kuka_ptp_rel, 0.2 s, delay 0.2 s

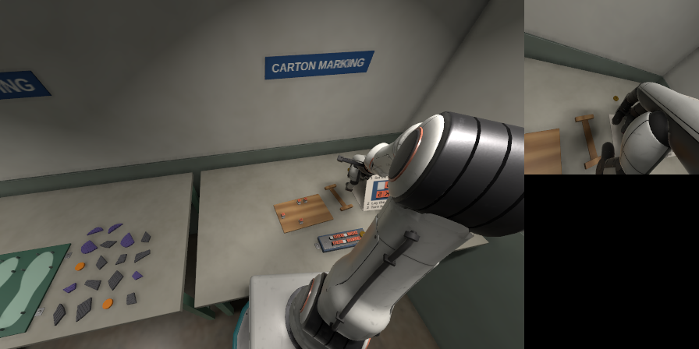R joints 34 9 124 23 16 -34, 541 -264 184, 0 5 -100, 89 -45 -2, 23, tips 24 35 155, 24 97 156, 9 62 105, -14 57 94, -30 55 85. Torso joints 560. Base. Camera 20 152 826, 67 -3 -74, -5 -100 0

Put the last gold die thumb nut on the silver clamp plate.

PTP_REL {A1 -3.67, A2 4.61, A3 -5.28, A4 -17.04, A5 0.73, A6 21.24}
